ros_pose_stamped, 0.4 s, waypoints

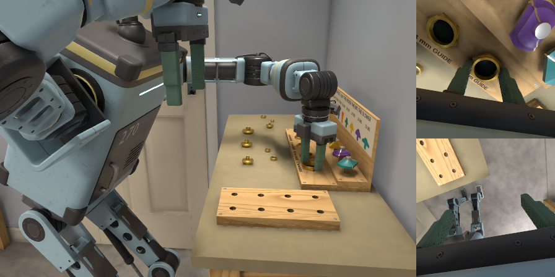R 349 -275 301, 1 -1 -100, 0 -100 1, 110. L 565 94 33, 0 1 -100, 61 -80 -1, 45. Base. Camera 509 -751 396, -25 91 -33, 97 25 -4
right_pose: {position: {x: 0.3487, y: -0.2749, z: 0.3011}, orientation: {x: 1.000, y: 0.000, z: 0.003, w: 0.003}}
right_gripper: {position: 0.1100}
left_pose: {position: {x: 0.5649, y: 0.0945, z: 0.0332}, orientation: {x: -0.948, y: -0.319, z: 0.001, w: 0.003}}
left_gripper: {position: 0.0451}
base: {forward: 0.0000, left: 0.0000, turn_left: 0.000}

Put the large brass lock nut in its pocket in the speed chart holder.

right_pose: {position: {x: 0.3487, y: -0.2751, z: 0.3010}, orientation: {x: 1.000, y: 0.000, z: 0.003, w: 0.003}}
left_pose: {position: {x: 0.5649, y: 0.0942, z: 0.0291}, orientation: {x: -0.948, y: -0.319, z: 0.000, w: 0.003}}
left_gripper: {position: 0.0601}
base: {forward: 0.0000, left: -0.0002, turn_left: 0.000}
